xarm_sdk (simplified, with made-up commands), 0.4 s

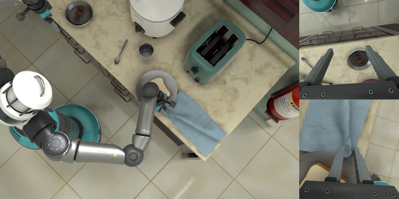R 456 -363 823, 9 -44 -89, -97 -23 2, 22. L 334 266 988, 0 0 -100, 0 100 0, 80. Camera 239 -454 2188, 14 14 -98, 72 -69 1
right.set_servo_cartesian([456.2, -362.9, 823.0, 178.9, -26.5, -76.4])
right.set_gripper_position(232)
left.set_servo_cartesian([334.1, 265.8, 988.4, 180.0, 0.0, -180.0])
left.set_gripper_position(850)

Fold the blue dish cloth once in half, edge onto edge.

right.set_servo_cartesian([465.5, -394.8, 855.6, 179.1, -29.7, -75.4])
right.set_gripper_position(305)
left.set_servo_cartesian([333.7, 265.7, 988.5, 180.0, 0.0, -180.0])
